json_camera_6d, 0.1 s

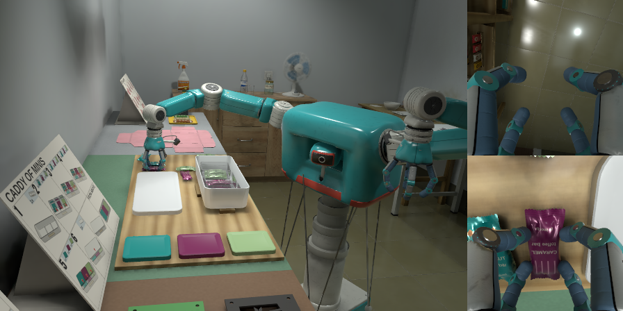R -317 44 1529, -6 96 29, -62 19 -76, 45, tips 0 -29 122, 29 0 122, 0 30 123, -30 0 122. L 422 84 931, -5 95 30, 36 -26 89, 57, tips 0 35 123, 35 0 123, 0 -35 123, -35 0 123. Base. Camera 1323, 5 -95 -30
{"right": {"position": [-0.317, 0.044, 1.529], "rotation": [0.778, 0.227, -0.585, -0.625, 0.190, -0.757], "gripper": 0.045, "thumb": [0.000, -0.029, 0.122], "index": [0.029, 0.000, 0.122], "middle": [0.000, 0.030, 0.123], "ring": [-0.030, 0.000, 0.122]}, "left": {"position": [0.422, 0.084, 0.931], "rotation": [-0.930, -0.154, 0.333, 0.363, -0.262, 0.894], "gripper": 0.057, "thumb": [0.000, 0.035, 0.123], "index": [0.035, 0.000, 0.123], "middle": [0.000, -0.035, 0.123], "ring": [-0.035, 0.000, 0.123]}, "base": [0.000, 0.000, 0.000]}

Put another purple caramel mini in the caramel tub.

{"right": {"position": [-0.318, 0.043, 1.529], "rotation": [0.778, 0.227, -0.585, -0.625, 0.190, -0.757], "gripper": 0.030, "thumb": [0.000, -0.022, 0.120], "index": [0.019, 0.000, 0.119], "middle": [0.000, 0.019, 0.120], "ring": [-0.019, 0.000, 0.119]}, "left": {"position": [0.422, 0.084, 0.931], "rotation": [-0.930, -0.154, 0.333, 0.363, -0.262, 0.894], "gripper": 0.057, "thumb": [0.000, 0.034, 0.123], "index": [0.035, 0.000, 0.123], "middle": [0.000, -0.035, 0.124], "ring": [-0.035, 0.000, 0.123]}, "base": [0.000, 0.000, 0.000]}
